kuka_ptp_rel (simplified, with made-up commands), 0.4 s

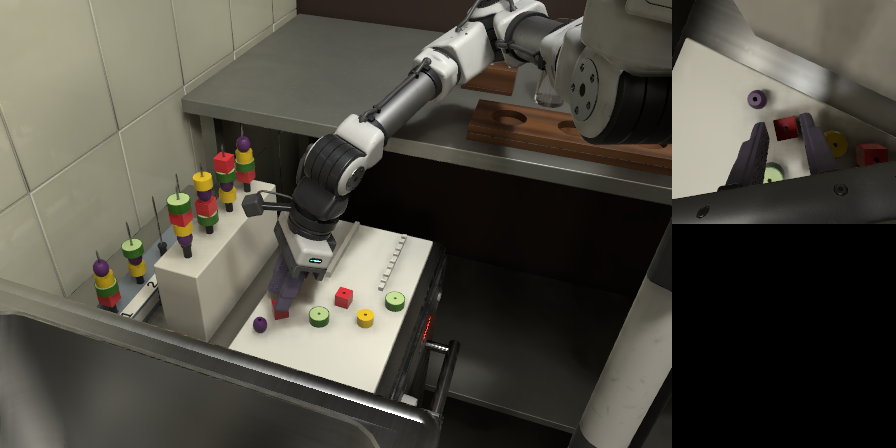R joints 42 84 -117 131 54 -56 36, 572 204 54, 17 34 -93, 89 -45 0, 32. Torso joints 664. Base. Camera 54 607 664, 57 -57 -59, -70 -71 1

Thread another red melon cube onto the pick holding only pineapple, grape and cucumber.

PTP_REL {A1 -0.19, A2 -2.62, A3 -2.46, A4 -2.07, A5 -3.34, A6 0.67, A7 0.28}
